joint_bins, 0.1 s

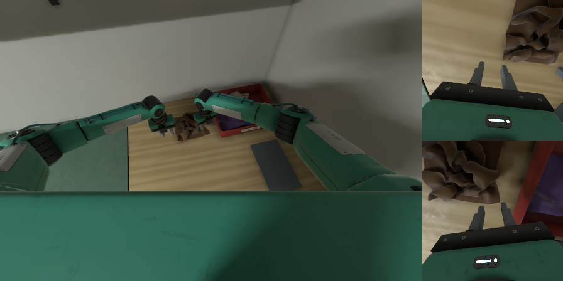R joints 59 4 -87 56 61 -72 23, 641 30 74, 4 1 -100, 55 -84 1, 36. L joints 52 40 -79 88 62 -73 63, 577 223 93, 1 -5 -100, 25 -97 5, 37. Torso joints 822. Base. Head 0 60. Camera 124 2 816, 50 0 -87, 0 -100 0

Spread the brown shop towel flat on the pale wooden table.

126 124 129 120 128 128 133 84 128 128 128 128 128 128 128 85 128 128 128 128 128 128
